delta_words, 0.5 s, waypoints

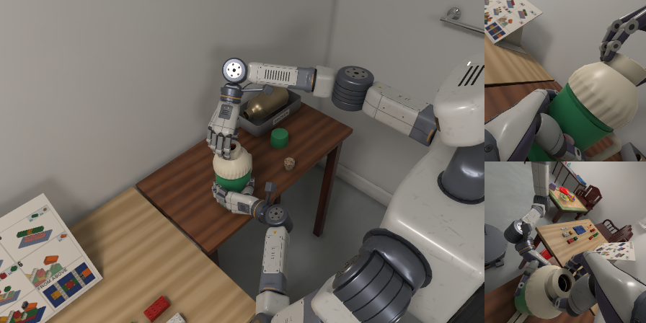R -57 774 811, 0 100 0, -34 0 -94, 52, tips 14 14 124, 21 81 126, 4 80 126, -13 73 122, -28 76 109. L -52 924 805, -15 25 96, 99 2 15, 96, tips 18 13 123, 23 -109 122, 6 -108 125, -10 -107 121, -28 -102 104. Base. Camera 1010, -2 72 70, 100 3 0

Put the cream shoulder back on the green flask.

R left 1 down 6 away 2 cw 7 close 15t502532492i499480497m500490498r500500500l500500500 L left 1 down 6 tipright 1 close 5t497458501i498535505m500524501r500514503l500500500 B500500500
